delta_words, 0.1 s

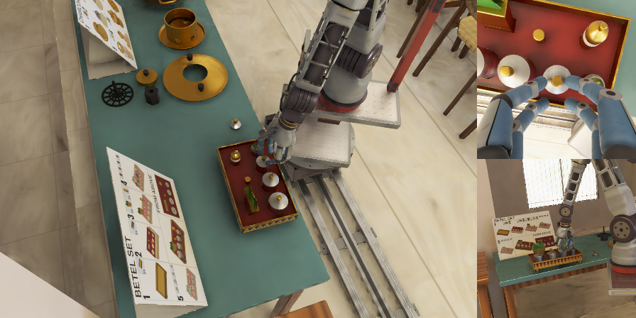R 131 1007 656, -26 96 -15, -49 0 87, 24, tips 18 -20 146, 18 20 146, -18 20 146, -18 -19 147. Base. Camera 1105, 3 84 54, 100 -3 0

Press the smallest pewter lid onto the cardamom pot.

R up 8 away 1 tipaway 0 open 1t500499500i500501501m500500500r500498500 B500500500
